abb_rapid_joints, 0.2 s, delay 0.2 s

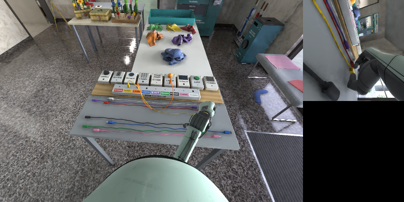R joints 27 5 118 -9 -61 -36, 578 -308 11, 16 -64 -75, 98 -2 22, 8, tips 22 37 128, 23 76 131, 8 52 89, -14 48 80. Torso joints 503. Base. Camera 106 8 678, 63 7 -77, 11 -99 0
MoveAbsJ [27.2,5.0,117.9,-8.9,-61.3,-36.1], vmax, fine, tool0;
g_MoveTo 8.5;
Set_thumb [22.1,36.8,128.3];
Set_index [23.4,76.5,130.7];
Set_middle [8.3,52.2,88.9];
Set_ring [-13.5,48.3,79.7];
Set_torso [502.9];
Set_base [0.0,0.0,0.0];

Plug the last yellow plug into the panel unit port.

MoveAbsJ [26.9,3.0,119.5,-11.3,-60.8,-37.2], vmax, fine, tool0;
g_MoveTo 8.9;
Set_thumb [22.1,36.7,128.3];
Set_index [23.4,76.2,130.1];
Set_middle [8.2,52.1,88.2];
Set_ring [-13.7,48.3,79.3];
